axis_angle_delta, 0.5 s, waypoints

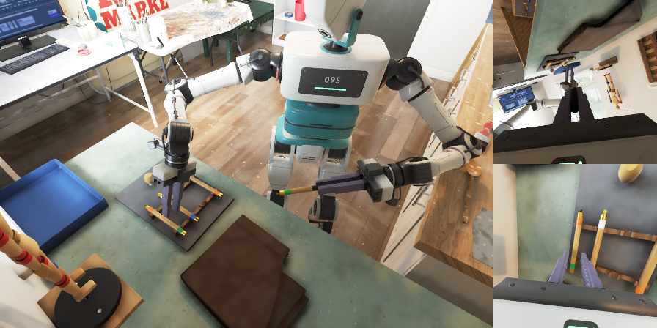R 539 -460 904, 37 -17 -91, -82 41 -41, 29. L 477 -19 1018, 20 -96 -18, 97 16 19, 14. Base. Camera 971 -147 1612, -68 -11 -73, -15 99 -1

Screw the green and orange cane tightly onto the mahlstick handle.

right position: 1.8 -0.8 -4.6; rotation: 0.14 -0.99 0.00 0.5
left position: 0.0 0.0 0.0; rotation: -0.09 -1.00 0.03 0.1; gripper: 0.0
